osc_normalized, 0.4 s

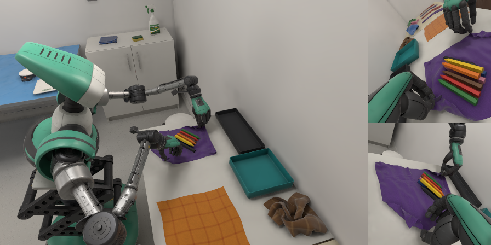R 462 -127 50, 0 0 -100, 76 64 0, 26, tips 15 26 124, 21 68 125, 4 67 125, -13 68 122, -28 70 109. L 653 45 45, 0 -3 -100, -18 98 -3, 0, tips 15 -45 122, 20 -56 126, 4 -53 124, -13 -49 122, -27 -52 109. Base. Camera 399 -846 802, 15 77 -63, 97 -24 -5

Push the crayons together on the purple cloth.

[0.000, 0.000, 0.000, 0.000, 0.000, 0.000, 0.46, 0.000, 0.000, 0.000, 0.000, 0.000, 0.000, 0.000, 0.000, 0.000, 0.000, 0.000, 0.000, 0.000, 0.000, 0.000, 0.185, 0.122, 0.011, 0.045, 0.005, 0.061, 1.00, 0.000, 0.000, 0.000, 0.000, 0.000, 0.000, 0.000, 0.000, 0.000, 0.000, 0.000, 0.000, 0.000, 0.000, 0.000, 0.000, 0.000, 0.000]
